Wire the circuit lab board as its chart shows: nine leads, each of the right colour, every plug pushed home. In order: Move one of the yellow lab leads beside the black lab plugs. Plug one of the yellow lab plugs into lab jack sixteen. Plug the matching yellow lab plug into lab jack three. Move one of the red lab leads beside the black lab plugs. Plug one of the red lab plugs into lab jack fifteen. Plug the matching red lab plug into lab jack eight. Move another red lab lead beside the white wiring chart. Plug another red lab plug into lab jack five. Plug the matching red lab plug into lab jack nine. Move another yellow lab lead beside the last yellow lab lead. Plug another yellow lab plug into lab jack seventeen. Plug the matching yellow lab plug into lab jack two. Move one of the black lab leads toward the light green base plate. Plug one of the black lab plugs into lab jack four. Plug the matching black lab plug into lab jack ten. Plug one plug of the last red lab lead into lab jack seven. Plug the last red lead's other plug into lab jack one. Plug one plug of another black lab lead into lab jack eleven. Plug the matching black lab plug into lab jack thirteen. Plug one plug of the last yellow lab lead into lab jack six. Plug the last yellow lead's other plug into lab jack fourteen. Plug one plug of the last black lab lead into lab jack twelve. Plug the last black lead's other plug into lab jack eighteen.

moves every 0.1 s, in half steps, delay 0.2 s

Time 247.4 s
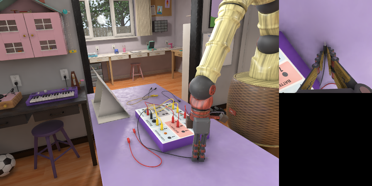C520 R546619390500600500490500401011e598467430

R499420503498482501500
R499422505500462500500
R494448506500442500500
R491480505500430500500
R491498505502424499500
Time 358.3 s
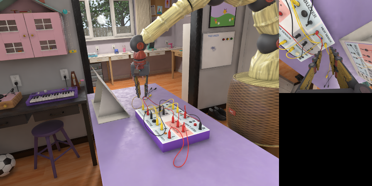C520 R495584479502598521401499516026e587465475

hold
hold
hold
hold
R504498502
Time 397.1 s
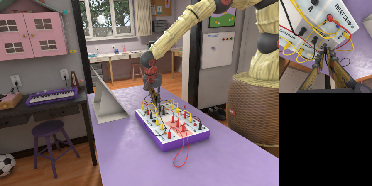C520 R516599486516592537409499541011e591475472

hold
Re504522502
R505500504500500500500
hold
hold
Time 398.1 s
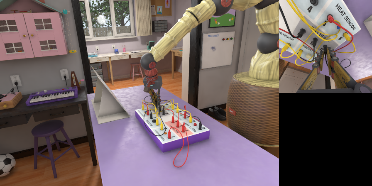C520 R515601486515592537409498541011e590477472

R505518504497500502500
R506514506492500502500
R507514508492500502500
R505508504500500500500
R503502501508500498500
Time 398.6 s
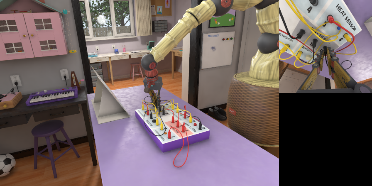C520 R515603486514593534409498541011e590478473

R503500501
R504500502502500499500
Re496518500
hold
hold
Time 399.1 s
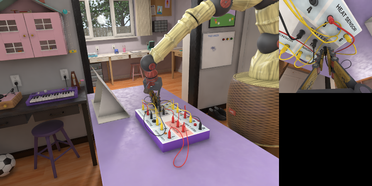C520 R515603486515592537409498541011e590478472

R502500503500500500510
hold
hold
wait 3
R503492501
R501478495
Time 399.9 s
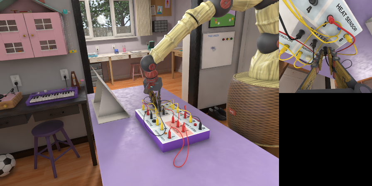C520 R515603486515592537409498541020e590479472

R498460488500500500505
R493442483495500503500
R494434485489500504500
R498432492480500509500
R501440497474500510500e534464527
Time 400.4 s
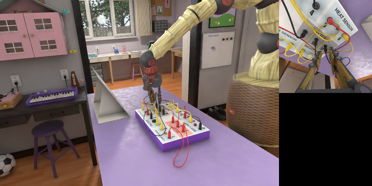C520 R514596483514592536409498541026e592475472

R501452502475500509500
R499468503482500505500
R499484503490500503500
R500494500
hold
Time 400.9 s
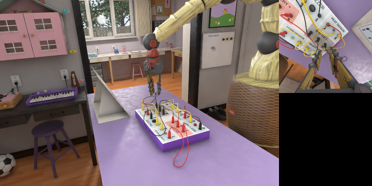C520 R514583482507598519409498541026e601465477

hold
hold
hold
R504498502
R504498502499500498500
hold
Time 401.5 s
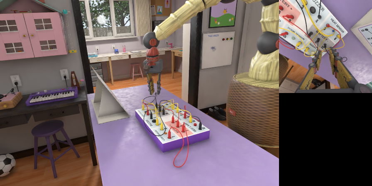C520 R514582482506599516409499541026e602464478

hold
R504498519500482500500
R505498536498462501500
R506498554497444502500
R507498565497432502500
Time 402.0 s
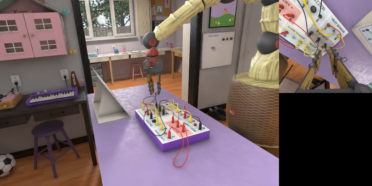C520 R514583483506598516407500537026e602464478

R507498569497426499500
R505500569497424499500
R505502569497424499500
R506500568499424498500
R506498568499424498500
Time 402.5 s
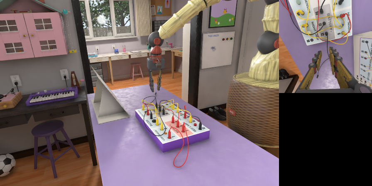C520 R515583497497599513401500483026e607460486

R506500568499424498500
R507500569498424497500
R506500568500424496500
R506500568501424497500
R508502567501424497500
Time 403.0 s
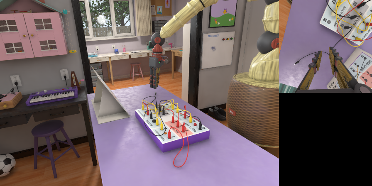C520 R516584518492600505442499419026e608459495

R510498566501424497500
R510500566501424495500
R506498568502424496500
R508502567502424496500
R508500567503424498500
